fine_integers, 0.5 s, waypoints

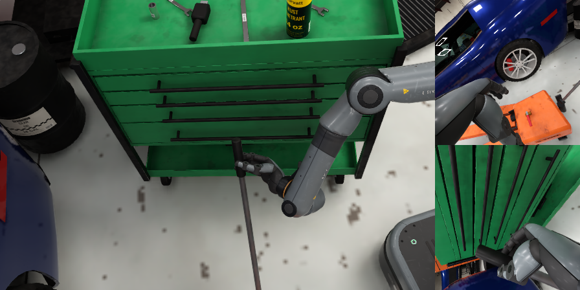R 658 -387 729, 84 -48 26, -20 -71 -67, 20, tips 16 22 124, 25 58 124, 6 59 123, -13 57 120. L 555 244 922, 0 0 -100, -100 0 0, 96, tips 17 13 122, 29 -106 123, 6 -107 125, -18 -107 121. Camera 753 206 1907, -3 -49 -87, -95 28 -12
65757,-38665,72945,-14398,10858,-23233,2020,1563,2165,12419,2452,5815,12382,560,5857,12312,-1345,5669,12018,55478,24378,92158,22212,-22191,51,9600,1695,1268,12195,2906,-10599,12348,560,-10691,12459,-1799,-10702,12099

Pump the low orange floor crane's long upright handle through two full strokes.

64177,-47582,62945,-13276,13119,-21518,530,2024,5778,11175,2365,4369,11751,560,5361,12110,-1353,5465,11943,55602,24201,92044,22226,-22191,-13,9600,1695,1269,12195,2906,-10599,12348,560,-10691,12459,-1799,-10702,12099
